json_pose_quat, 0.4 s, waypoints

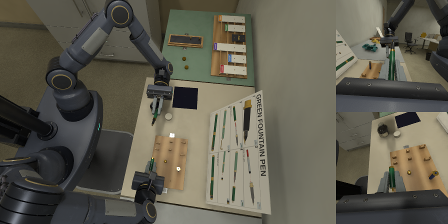R 460 -83 104, -8 75 -66, 98 -4 -17, 13. L 452 130 166, 0 -100 1, -100 0 0, 13. Base. Camera 575 -185 895, -9 40 -91, 99 14 -4
{"right": {"position": [0.460, -0.083, 0.104], "rotation": [0.338, -0.679, -0.605, -0.240], "gripper": 0.013}, "left": {"position": [0.452, 0.130, 0.166], "rotation": [0.500, 0.499, -0.498, 0.503], "gripper": 0.013}, "base": [0.000, 0.000, 0.000]}

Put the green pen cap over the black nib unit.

{"right": {"position": [0.459, -0.028, 0.213], "rotation": [0.320, -0.787, -0.526, -0.029], "gripper": 0.009}, "left": {"gripper": 0.008}}
